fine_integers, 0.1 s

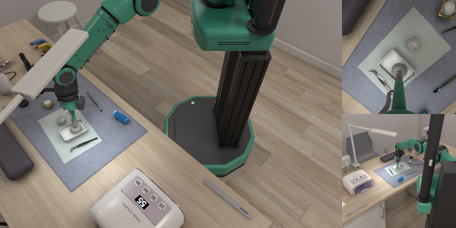R 579 371 12, 11 8 -99, -2 -100 -8, 0. Camera 237 925 812, -1 -62 -79, -100 1 0
57890,37119,1248,-30544,439,-1668,0

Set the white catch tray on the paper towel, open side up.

57987,37131,500,-30502,419,-1797,0
